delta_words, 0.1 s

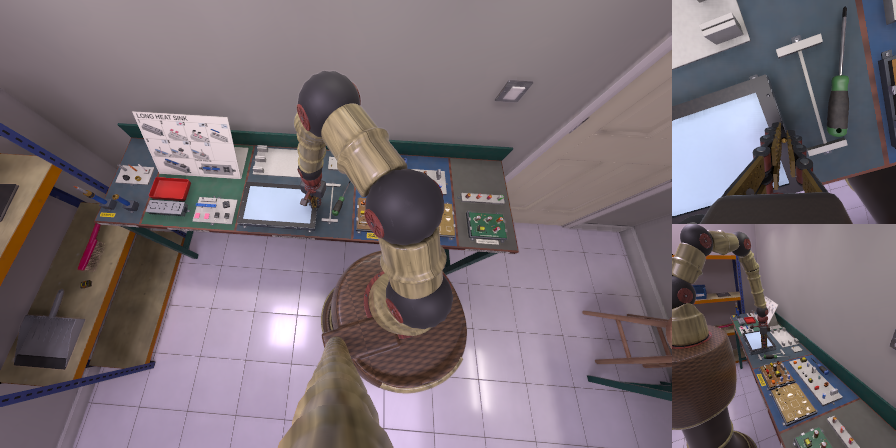R -85 1016 486, 0 100 0, 94 0 -34, 8. Base. Camera 1053, 0 93 36, 100 0 0

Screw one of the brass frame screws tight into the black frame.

R right 1 near 1 cw 16 close 8 B500500500
